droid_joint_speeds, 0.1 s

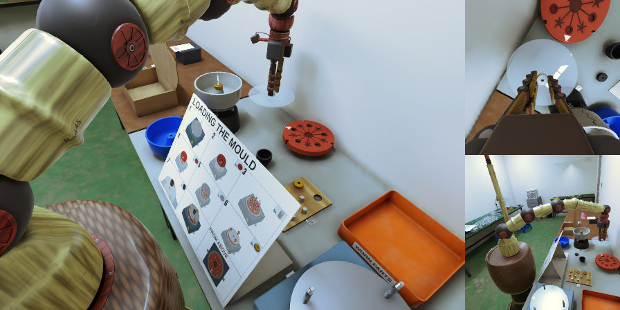R joints -18 66 7 37 0 70 81, 826 265 144, -1 0 -100, -89 -45 1, 23. Torso joints 246. Base. Camera 141 -269 613, 49 54 -69, 74 -67 1

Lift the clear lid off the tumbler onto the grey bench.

[0.00, 0.27, 0.05, -0.11, 0.00, -0.23, 0.95, 0.99, 0.000, 0.000, 0.000, 0.00]
